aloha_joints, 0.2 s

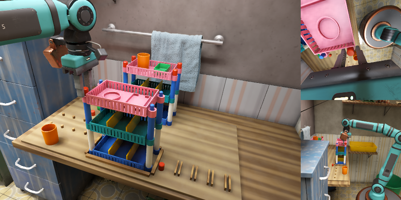R joints 6 -17 103 0 94 -110, 476 -45 278, 0 0 -100, -97 -24 0, 30. Camera 111 -514 563, 75 46 -48, 55 -84 5
[0.109, -0.291, 1.798, 0.004, 1.636, -1.923, 0.27]

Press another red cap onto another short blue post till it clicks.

[0.104, -0.282, 1.747, 0.004, 1.678, -1.917, 0.27]
